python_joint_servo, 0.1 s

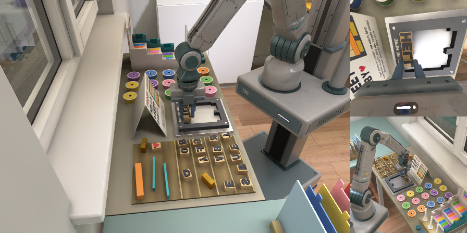R joints -12 26 -20 120 14 36 -81, 485 -36 38, 0 -1 -100, -90 45 0, 27. Torso joints 454. Base. Camera 883 545 633, -39 -65 -65, -85 53 -2
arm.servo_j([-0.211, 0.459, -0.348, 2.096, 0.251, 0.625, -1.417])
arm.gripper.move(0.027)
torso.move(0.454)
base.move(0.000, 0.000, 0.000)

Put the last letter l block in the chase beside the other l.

arm.servo_j([-0.205, 0.466, -0.344, 2.099, 0.256, 0.614, -1.423])
arm.gripper.move(0.019)
